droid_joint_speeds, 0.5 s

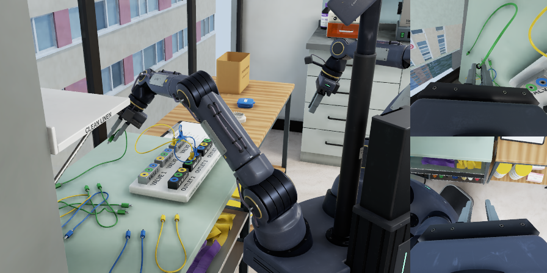R joints -22 -18 -15 113 -11 70 -38, 332 -238 212, 26 26 -93, 71 -71 0, 30. L joints -4 44 -3 58 -58 75 -21, 642 373 152, 19 60 -78, -52 -61 -60, 11. Torso joints 412. Base. Camera -731 968 788, 75 -53 -40, -58 -82 -1

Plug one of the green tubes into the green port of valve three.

[0.00, 0.00, 0.00, 0.00, 0.00, 0.00, 0.00, 0.72, -0.24, -0.16, 0.05, 0.27, 0.25, -0.23, 1.13, 1.00, 0.000, 0.000, 0.000, 0.000]
